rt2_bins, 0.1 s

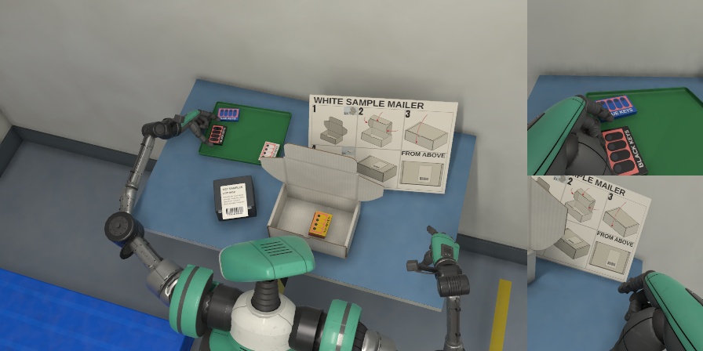R 434 -369 112, 25 33 -91, 97 -5 25, 72, tips 15 -12 123, 15 106 124, 6 44 74, -10 40 66, -21 39 60. L 723 364 31, 7 -69 -72, -100 -9 -1, 59, tips 15 4 124, 15 -97 125, 6 -43 74, -10 -41 66, -21 -40 59. Base. Camera -325 -298 1716, 47 23 -85, 29 -95 -10

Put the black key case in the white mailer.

0 128 128 128 128 128 128 65 128 128 128 128 128 128 128 128 128 128 128 128 128 128 128 128 126 124 128 128 128 98 128 128 128 128 128 128 128 128 128 128 128 128 128 128 128 128 128 128
